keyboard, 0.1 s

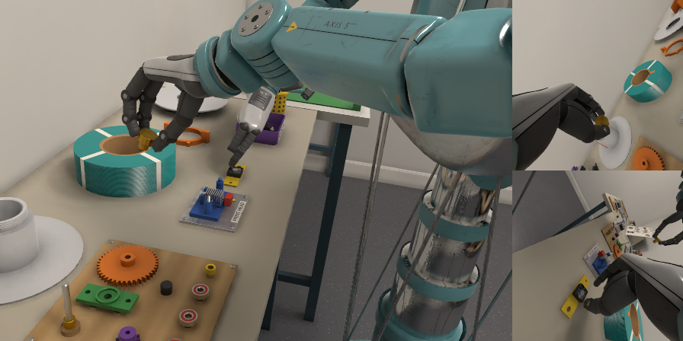R -2 404 825, -34 94 7, -19 0 -98, 17, tips 15 24 125, 15 69 126, 6 43 74. L -113 252 559, -37 93 7, 75 34 -57, 18, tips 15 -30 125, 21 -63 125, 4 -63 126. Base. Camera 450, 4 46 88, 100 -9 0

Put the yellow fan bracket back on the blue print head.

R> f6 z5 L> x15
